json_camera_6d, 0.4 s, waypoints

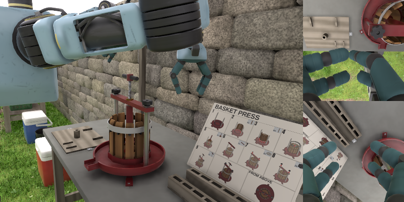R 113 -36 678, -2 97 22, -100 -3 3, 48, tips 18 -32 131, 19 32 131, -19 32 131, -19 -32 131. L -200 -195 1068, -3 97 22, 57 20 -80, 0, tips 1 0 132, 19 -13 106, -19 -13 105, -19 13 106. Base. Camera 493, 3 -97 -22
{"right": {"position": [0.113, -0.036, 0.678], "rotation": [-0.041, 0.221, -0.974, -0.999, -0.033, 0.034], "gripper": 0.048, "thumb": [0.018, -0.032, 0.131], "index": [0.019, 0.032, 0.131], "middle": [-0.019, 0.032, 0.131], "ring": [-0.019, -0.032, 0.131]}, "left": {"position": [-0.200, -0.195, 1.068], "rotation": [0.821, -0.106, 0.561, 0.570, 0.198, -0.797], "gripper": 0.000, "thumb": [0.001, 0.000, 0.132], "index": [0.019, -0.013, 0.106], "middle": [-0.019, -0.013, 0.105], "ring": [-0.019, 0.013, 0.106]}, "base": [0.000, 0.000, 0.000]}

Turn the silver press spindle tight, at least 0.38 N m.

{"done": true}
